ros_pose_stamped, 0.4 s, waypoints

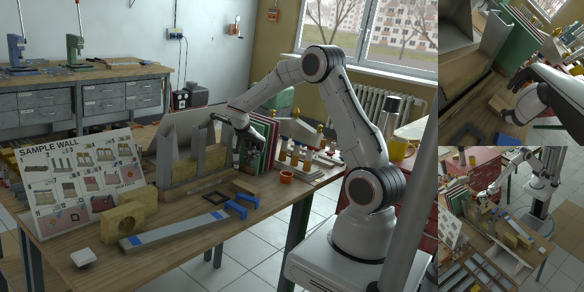R 652 -274 128, 0 3 -100, 8 -100 -3, 62, tips 21 25 176, 33 108 178, 9 108 178, -14 57 94, -30 56 84. Base. Camera -141 936 759, 56 -74 -36, -77 -63 9
pose: {position: {x: 0.6517, y: -0.2737, z: 0.1276}, orientation: {x: -0.999, y: -0.042, z: -0.002, w: 0.013}}
gripper: {position: 0.0620}
thumb: {thumb_x: 0.0209, thumb_y: 0.0250, thumb_z: 0.1764}
index: {index_x: 0.0334, index_y: 0.1081, index_z: 0.1779}
middle: {middle_x: 0.0090, middle_y: 0.1084, middle_z: 0.1784}
ring: {ring_x: -0.0139, ring_y: 0.0567, ring_z: 0.0937}
little: {little_x: -0.0302, little_y: 0.0558, little_z: 0.0844}
base: {forward: 0.0000, left: 0.0000, turn_left: 0.000}

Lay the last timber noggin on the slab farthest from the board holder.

pose: {position: {x: 0.6413, y: -0.2789, z: 0.0578}, orientation: {x: -0.999, y: 0.045, z: 0.001, w: -0.001}}
gripper: {position: 0.0618}
thumb: {thumb_x: 0.0209, thumb_y: 0.0251, thumb_z: 0.1764}
ring: {ring_x: -0.0139, ring_y: 0.0567, ring_z: 0.0936}
little: {little_x: -0.0298, little_y: 0.0558, little_z: 0.0838}
